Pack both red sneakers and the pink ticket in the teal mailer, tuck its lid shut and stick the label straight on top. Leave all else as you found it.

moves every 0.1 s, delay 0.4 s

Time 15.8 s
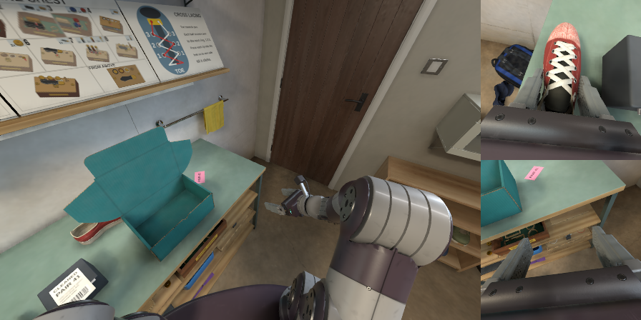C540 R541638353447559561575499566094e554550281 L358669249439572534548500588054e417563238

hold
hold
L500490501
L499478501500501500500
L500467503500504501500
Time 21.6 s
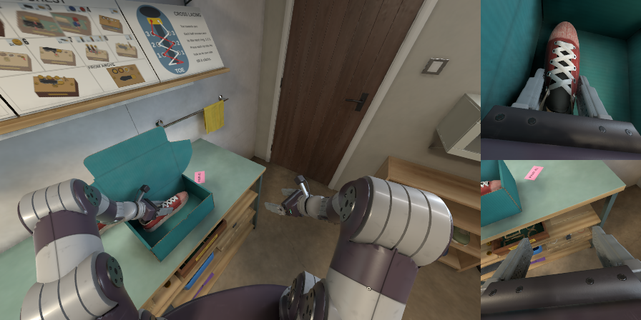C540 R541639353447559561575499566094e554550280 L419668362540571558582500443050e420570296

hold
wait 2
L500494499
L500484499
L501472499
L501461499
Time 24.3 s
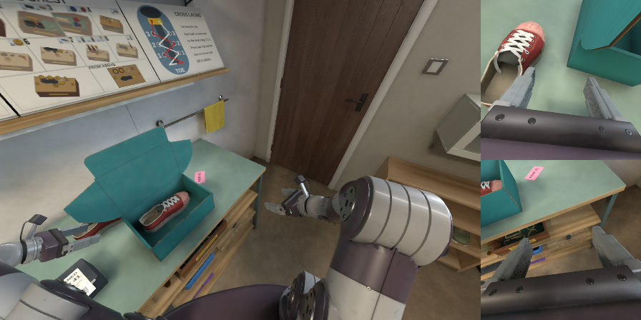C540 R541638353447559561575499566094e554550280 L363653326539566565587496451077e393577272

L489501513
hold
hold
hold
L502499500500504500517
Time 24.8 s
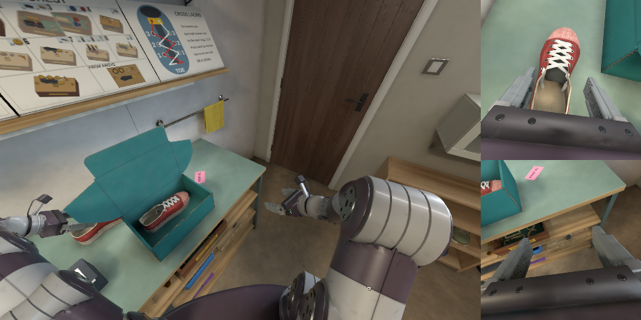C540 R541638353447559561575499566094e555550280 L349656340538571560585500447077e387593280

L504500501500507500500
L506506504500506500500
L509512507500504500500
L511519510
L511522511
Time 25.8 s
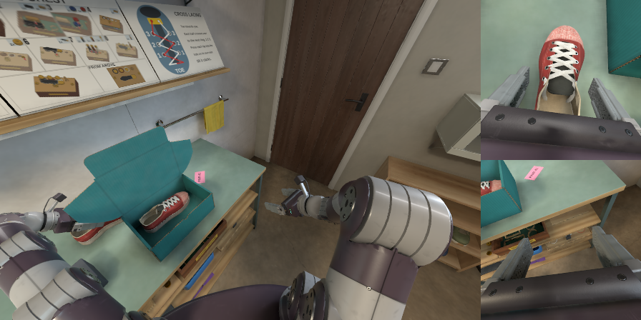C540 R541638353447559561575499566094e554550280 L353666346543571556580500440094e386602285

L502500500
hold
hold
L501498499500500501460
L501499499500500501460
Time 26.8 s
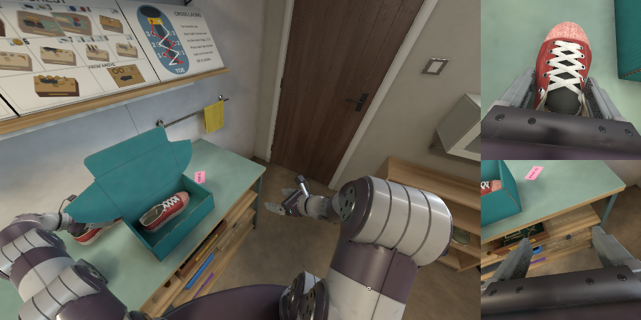C540 R541639353447559561575499566094e554550280 L355671350542571556580501440072e387603287

L501500500499501500490
L501500500499500500490
L502500500500500500490
L501500500500500500490
L501500500500500500490
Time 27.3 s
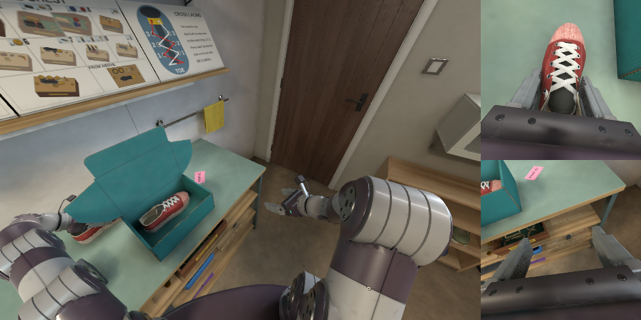C540 R541639353447559561575499566094e554550280 L355671350542571556580501439058e387603287

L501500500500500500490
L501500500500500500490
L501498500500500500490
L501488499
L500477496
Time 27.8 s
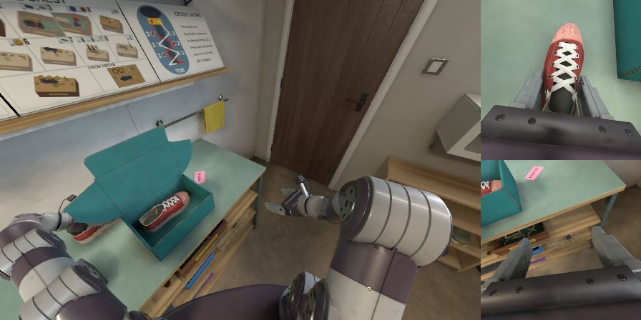C540 R541638353447559561575499566094e554550280 L355671350542571556580500440053e387604287

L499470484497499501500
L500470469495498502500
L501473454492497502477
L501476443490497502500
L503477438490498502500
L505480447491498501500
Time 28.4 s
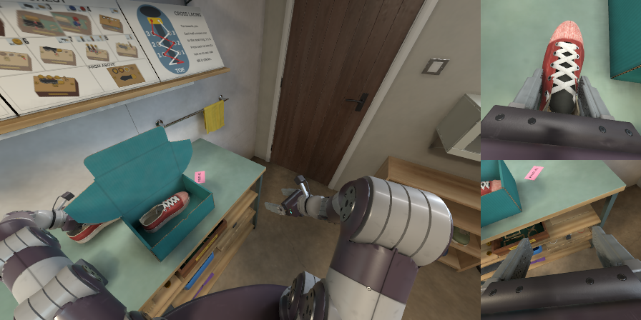C540 R541638353447559561575499566094e555550280 L355664347541572555580500440057e388596285

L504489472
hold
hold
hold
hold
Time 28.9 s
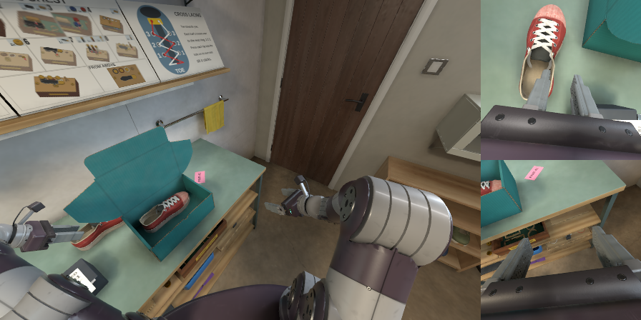C540 R541638353447559561575499566094e554550280 L356651319535582546584494446034e394573271

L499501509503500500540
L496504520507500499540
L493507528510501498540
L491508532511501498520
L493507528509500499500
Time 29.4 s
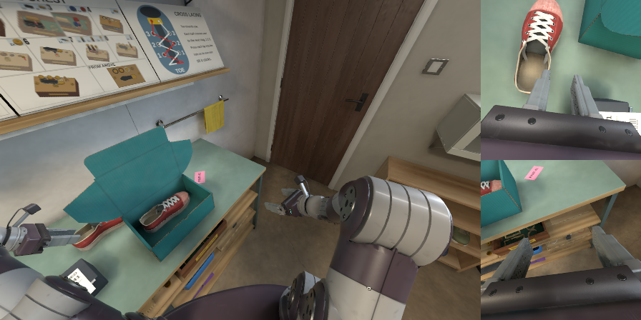C540 R541638353447559561575499566094e554550280 L356651318536582545584493446037e394575272

L495504520506499500500
L498501510504499500500
L500499503
hold
hold
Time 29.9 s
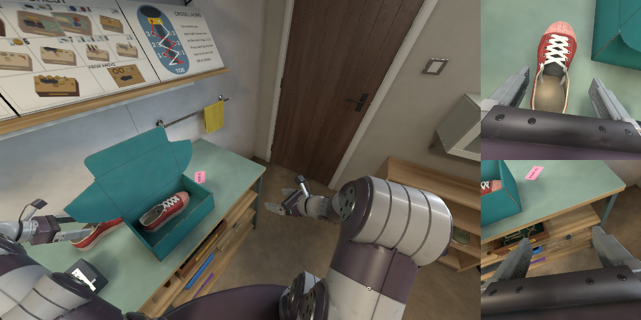C540 R541638353447559561575499566094e555550280 L352655333539573556583499444094e389586277

L505507505500501500500
L510516511500503500500
L512521514500503500500
L512522513
L510520511500501501500
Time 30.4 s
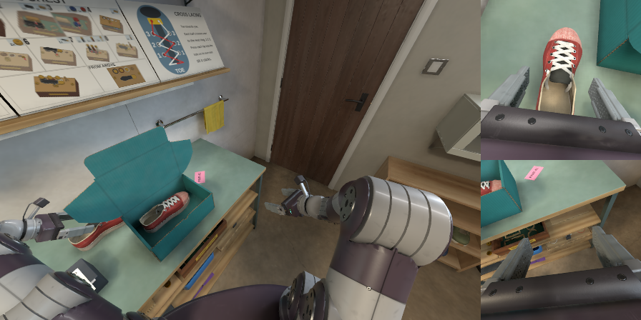C540 R541638353447559561575499566094e554550280 L351656335539571558583501444094e388588278

L508516509
L506513506
L506510505
hold
hold
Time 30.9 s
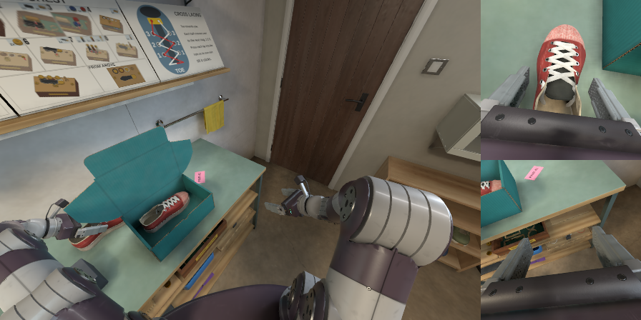C540 R541638353447559561575499566094e554550280 L356667342541572557581501441094e388594283

hold
L501499499
L501499499500500500460
L501499499500500500460
L501499499500500500460
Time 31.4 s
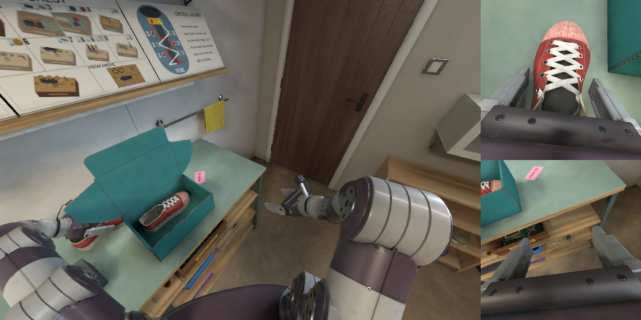C540 R541638353447559561575499566094e554550280 L358671344541572557581501441094e388595284

L501499499500500500490
L501499499500500500490
L501500500500500500490
L501500500500500500490
L501500499500500500490
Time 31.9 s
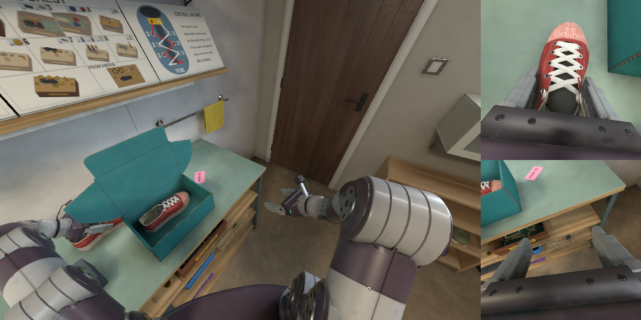C540 R541638353447559561575499566094e554550280 L358671344541572557581501441065e388595284

L501500499500500500490
L501500499500500500490
L501500499500500500490
L501500499500500500490
L501500500499500500490
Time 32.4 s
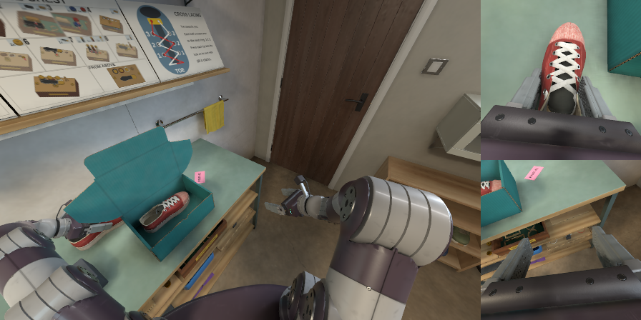C540 R541639353447559561575499566094e554550280 L358671344541571557581501441058e388595284

L501500500499500500490
L501500500500500500500
L501494499
L501483499
L500472493499499501500
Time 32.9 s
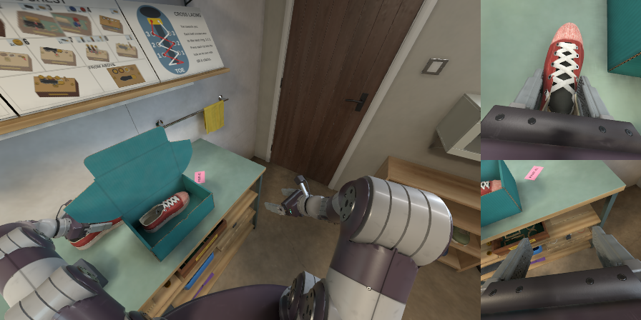C540 R541638353447559561575499566094e554550280 L358671344541572557581501441054e388595284

L500469482497499502500
L498469467494498502500
L497472453491497503500
L498473444489498504500
L502474442490499503500
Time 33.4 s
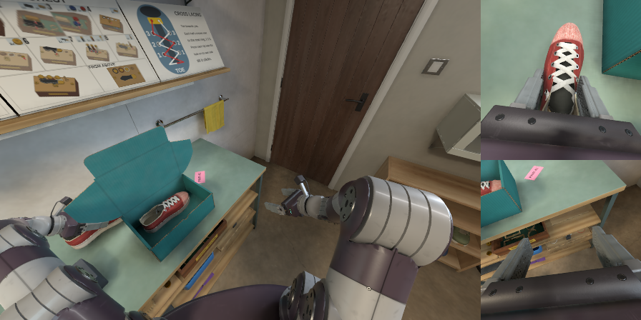C540 R541638353447559561575499566094e555550280 L358662340539573556582501442053e391587281

L509474443492501502500
L519475444495504500500
L531473456500506497500
L544471474506507495500
L553472494509506494500
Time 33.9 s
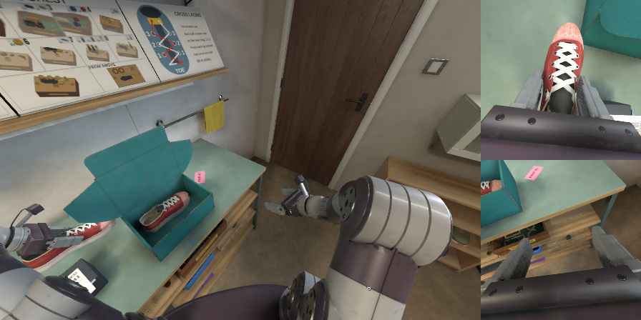C540 R541638353447559561575499566094e555550280 L358648313533583544584496445053e398568268

L555474514509504493500
L553480528508502494500
L551486534507500496500
L550492537505499498500
L550497537504498499500
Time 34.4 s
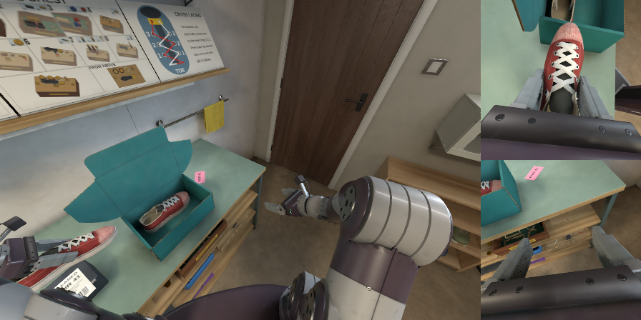C540 R541638353447559561575499566094e554550280 L381635304543576549578496438053e413554261

L549500537
L548503537501498500500
L548505537501498501500
L548506536500498501500
L545505533500498501500
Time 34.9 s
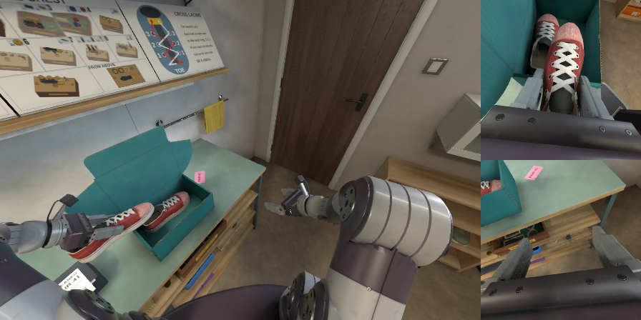C540 R541638353447559561575499566094e554550280 L407632324544571556579499439053e429548265

L539504528500498500500
L530502521500498500500
L523500516
L515499509
L507499503
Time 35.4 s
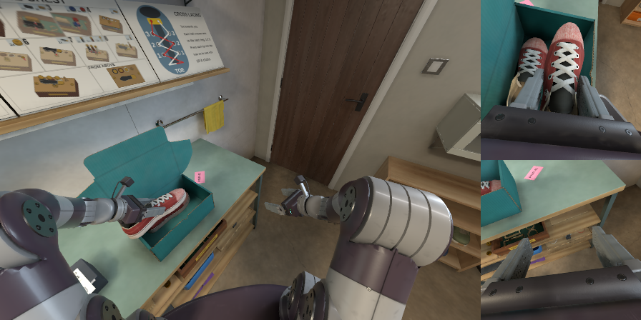C540 R541639353447559561575499566094e554550280 L431636344540572557582501442053e439547270

hold
hold
hold
hold
L500508500
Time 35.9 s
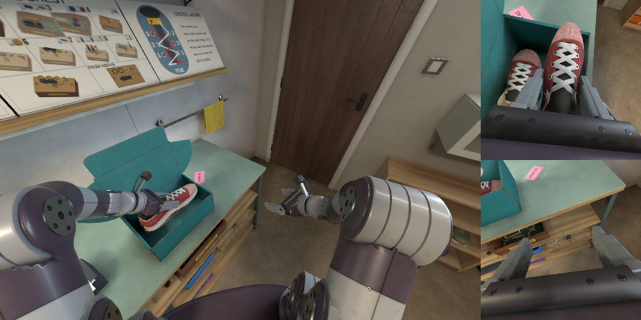C540 R541639353447559561575499566094e554550280 L438636349539572557582501443053e441547272

L500519500
L500528499
L500534499
L499536499
L500535498
L500530498e489517517
L500525498e491514515
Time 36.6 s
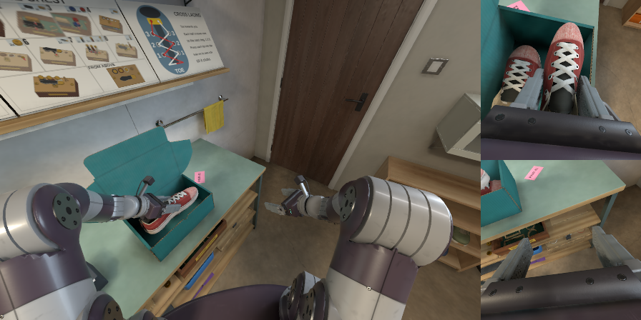C540 R541639353447559561575499566094e554550280 L438646349540572557582501443053e438553278

L500518498
L500513498
L500510499
L500509499
L500505499
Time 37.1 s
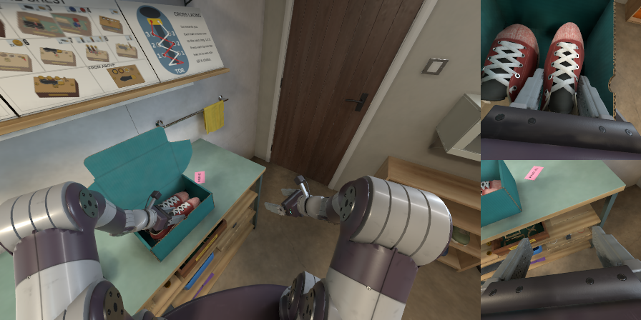C540 R541639353447559561575499566094e554550280 L438664348540572557582500443053e432562287

L500501499
hold
hold
L501499499500500500524
hold
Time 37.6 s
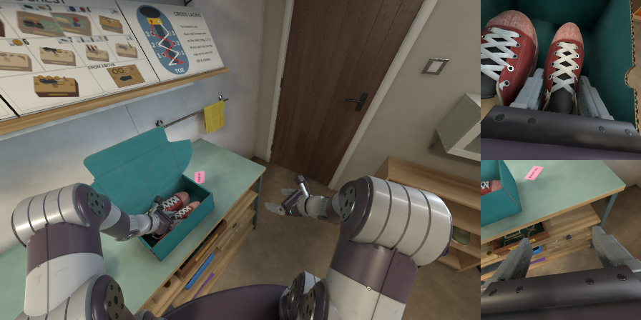C540 R541639353447559561575499566094e554550280 L438669348540572557582500443053e431565289

hold
L500499499
hold
hold
L500498499
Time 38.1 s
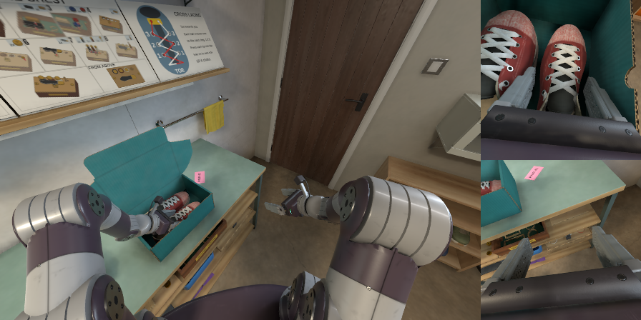C540 R541639353447559561575499566094e554550280 L438669348540572557582500443077e431565289

L500490499
L500479499
L501467499
L500459498501499500500
L495456489503495498500
L489458479505490497500
L483467471507486496500
Re500501500 L481477467508484495500e509486467
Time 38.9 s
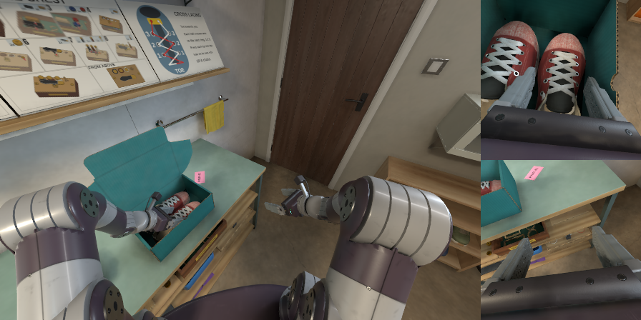C540 R541639353447559561575499566094e554550280 L438658348539572558582501443077e435556282

L483485471507486496500e505490476
L488491480504492498500e502492487
Re501498501 L494495490501496499500e500495495
hold
L500500499500500500500
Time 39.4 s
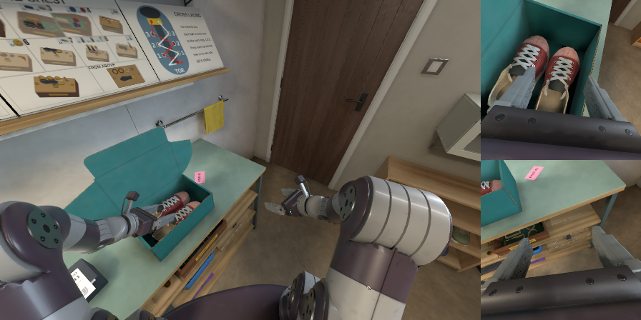C540 R541638353447559561575499566094e554550281 L430640335528562573593501463077e441547263

hold
hold
hold
hold
L500500500
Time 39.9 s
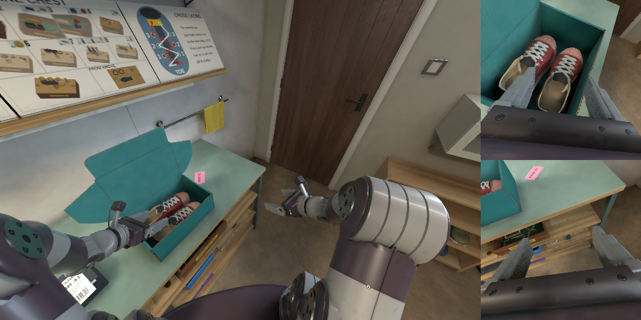C540 R541639353447559561575499566094e554551281 L428639331525560576595501468077e441546262

L499500500
hold
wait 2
B500499501
B500496506
B499492512
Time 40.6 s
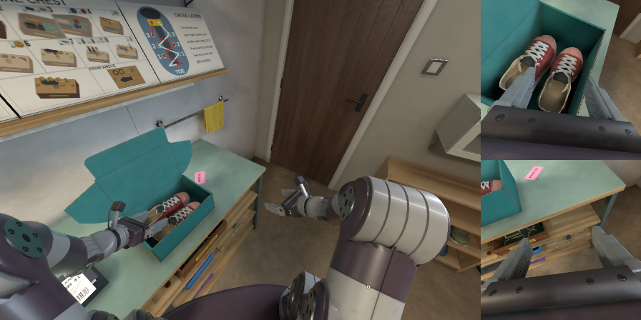C540 R541639353447559561575499566094e554551281 L428639331525560576595501468077e441546262

B499488518
B499484524
B498480530
B498475537
B498472542
B498468548
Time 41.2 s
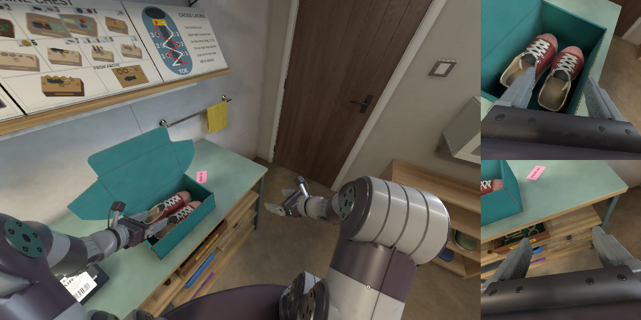C540 R541639353447559561575499566094e555551281 L428640331525560576595501468077e442546262

B498465552
B498461558
B498458563
B498455567
B498453570
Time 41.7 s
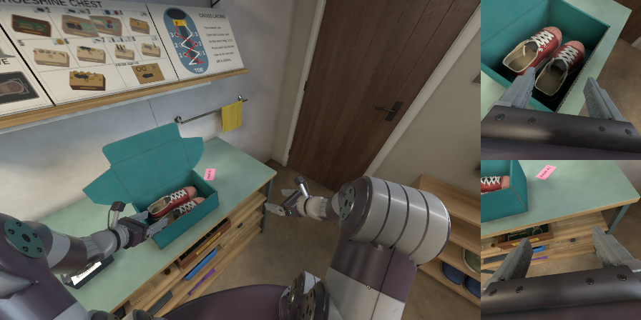C540 R541639353447559561575499566094e556551282 L428639331525560576595501468077e443546261

B498450574
B498449576
B499447580
B499446581
B498445582
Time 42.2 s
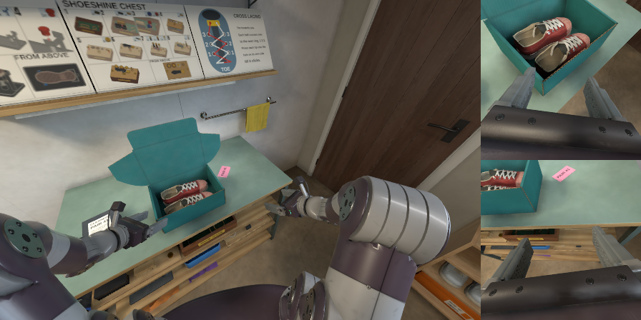C540 R541639353447559561575499566094e556551283 L428639331525560576595501468077e444546261

B498443584
B498443585
B499443585
B499444585
B499444585
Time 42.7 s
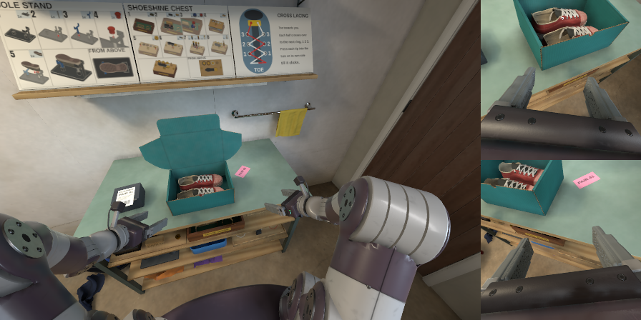C540 R541639353447559561575499566094e556551283 L428639331525560576595501468077e444546260

B498444583
B498445581
B498447579
B498449577
B498451573
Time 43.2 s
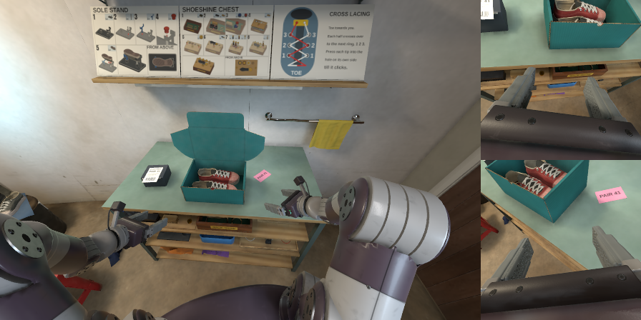C540 R541639353447559561575499566094e556551283 L428639331525560576595501468077e444546260

B499452571
B499455567
B498459562
B498462558
B498464553
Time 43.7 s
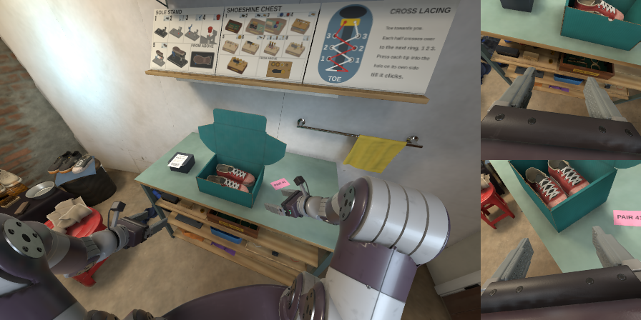C540 R541639353447559561575499566094e556551283 L428639331525560576595501468077e443546261

B498467548
B498472542
B498476537
B498480531
B499483525
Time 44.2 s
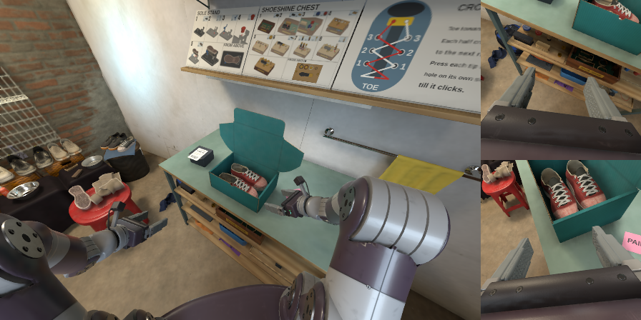C540 R541639353447559561575499566094e555551282 L428639331525560576595501468077e442546261

B499487518
B499492512
B500496506
hold
hold
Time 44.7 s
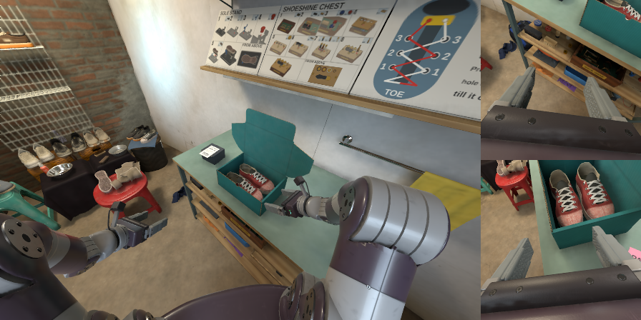C540 R541639353447559561575499566094e554551281 L428639331525560576595501468077e441546262

L500500500
hold
hold
hold
R509504503500496500488 Le506505496
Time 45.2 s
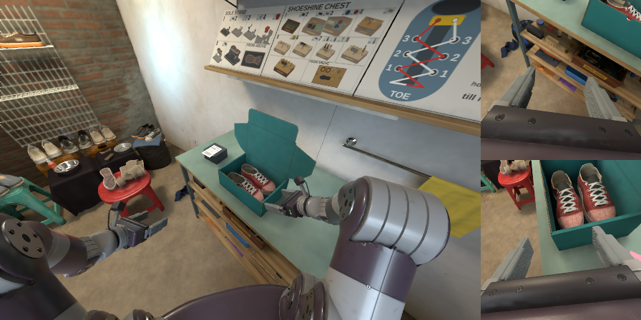C540 R541639353447559561575499566094e554551281 L428640331525560576595501468077e441546262

R519510507500492500500e520506526 Le505506495
R530515511500487500500
R538520515500484499500
R543524516500482499500
R544523515500481499500
R544524515500481499500
